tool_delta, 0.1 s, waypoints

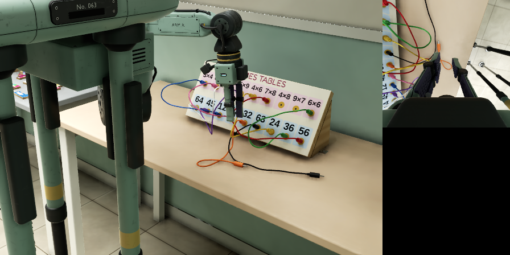R 131 453 1141, 13 99 -7, -47 0 -88, 26. Base. Camera 636, 1 40 92, 100 -3 0

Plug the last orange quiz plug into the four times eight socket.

R504510533498505510500 B500500500
